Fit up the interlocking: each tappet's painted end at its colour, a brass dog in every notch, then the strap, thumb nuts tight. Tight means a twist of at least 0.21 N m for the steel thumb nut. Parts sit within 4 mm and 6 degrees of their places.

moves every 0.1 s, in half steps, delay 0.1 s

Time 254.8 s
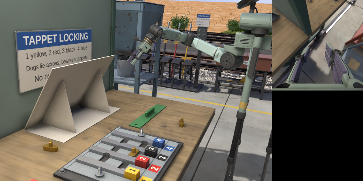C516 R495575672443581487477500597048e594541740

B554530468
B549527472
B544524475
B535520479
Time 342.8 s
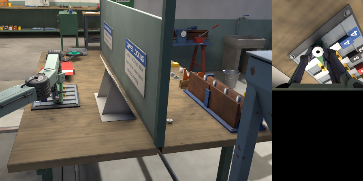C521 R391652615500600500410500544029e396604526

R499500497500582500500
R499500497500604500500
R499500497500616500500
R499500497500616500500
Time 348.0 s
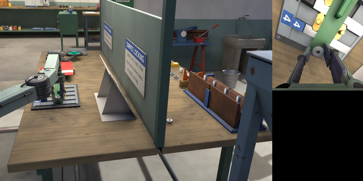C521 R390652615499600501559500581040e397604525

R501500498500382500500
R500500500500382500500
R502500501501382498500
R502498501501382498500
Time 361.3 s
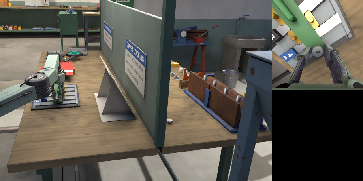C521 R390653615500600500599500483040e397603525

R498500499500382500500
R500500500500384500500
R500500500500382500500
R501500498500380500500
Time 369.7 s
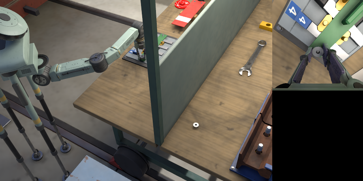C546 R475862676500600501600500505030e413813610

R500500500500584500500
R500500500500606500500e500502500
R500500500500614500500
R500500500501612502500
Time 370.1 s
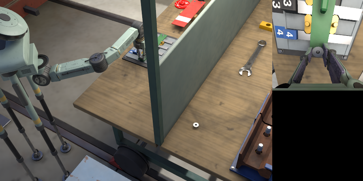C546 R475862676501600501577500436030e413813610

R500500500501612502500
R500500500501614502500
R500500500501616502500
R500500500500614500500
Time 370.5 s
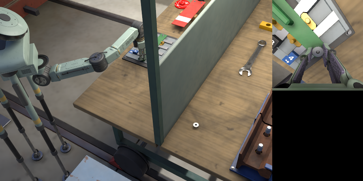C546 R475862676501600500502500400030e413812611

R500500500500612500500
R500500500500614500500
R499500498501616502500
R499500498501614502500
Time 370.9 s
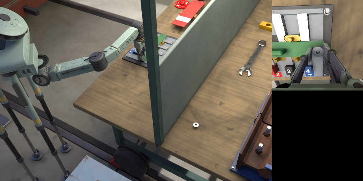C546 R475862676500600499426500433030e413811611

R499500498500614500500e499502498
R499500498500612500500
R499500498500594500500
R499500498500570500500
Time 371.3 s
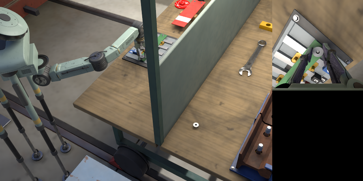C546 R475862676500600499400500505030e413811611

R499500498500538500500
hold
R499500498500502500500
hold
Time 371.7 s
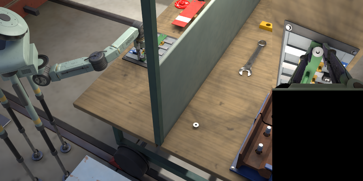C546 R475862676500600500403500523030e413811611

hold
R499500498500498500510
R499500498500498500509
hold
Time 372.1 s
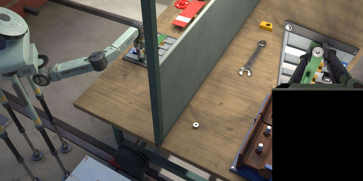C546 R475862675500600500403500522035e413811611

hold
hold
hold
R500478500
R500456500500496500500
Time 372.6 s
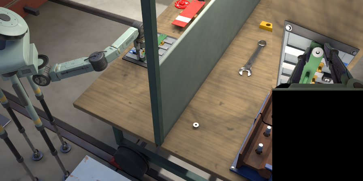C546 R475861675500600500402500522039e413810611

R501434493499482498500
R500428485499464498500
R502428480500448496500
R503440475500438496527
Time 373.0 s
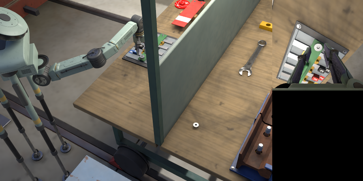C546 R476846673502600500400502498039e411803610

R502448473500434494500
R502456473500436494500
R504458472498436494500
R502458473497434493500
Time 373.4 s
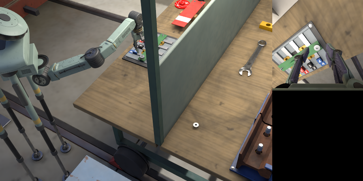C546 R476835667506600501413506451060e410798605

R502458473497434493500
R502458473495436493500
R503458475495436493500
R503458475495436493500
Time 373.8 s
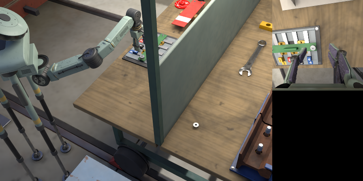C546 R477826661511599503448508415066e408794600

R502462473495440493500
R503466477495446493500
R502474484496460495500
R500484489497474497500
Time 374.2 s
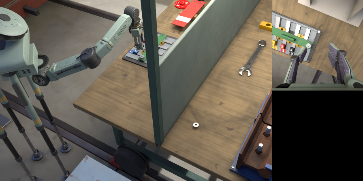C546 R477818656514599504484507401066e407791597

R500492496497486499500
R501498497499496498500
R500500500
hold
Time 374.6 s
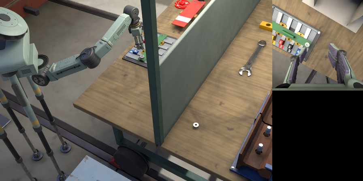C546 R477818655515599504490506401066e406791596

B499500499
B495497494
B487493484
B478489473
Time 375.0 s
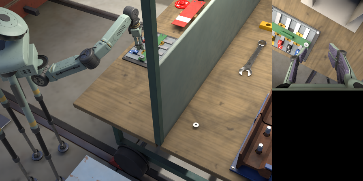C546 R476818649515599504488505401066e404791591

B469485461
B462482451
B455479443
B450477437
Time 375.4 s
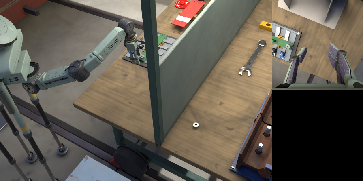C546 R467818608515599502474506404066e388791561

B445475431
B443474428
B440474426
B441474426
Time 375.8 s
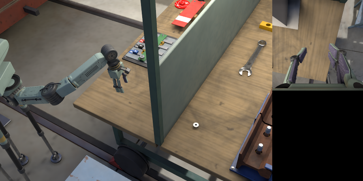C546 R443818550515599499454506411066e355791521

B442474427
B446476432
B451478439
B457481446
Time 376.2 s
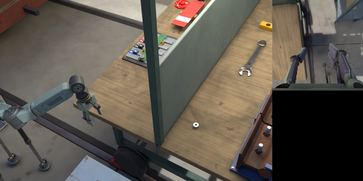C546 R407817500515599496436506423066e316791490

B463483453
B473486464
B480490474
B490495486
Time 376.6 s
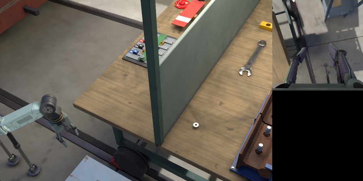C546 R383817475514599494428506431066e291791476

hold
B505499501
B510498504
B516497505
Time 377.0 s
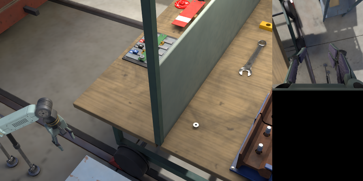C546 R384817474514599494428506431066e292791475

B521496506
B525496507
B531495508
B535494510
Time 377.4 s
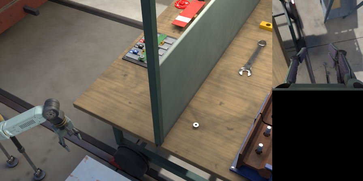C546 R395817471514599494429506430066e302791470

B540493511
B545493513
B549493514
B553492515
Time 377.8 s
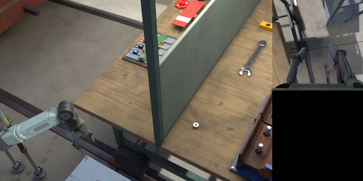C546 R414817467514599494432506427066e321791463

B557491516
B561491517
B563491517
B566490518
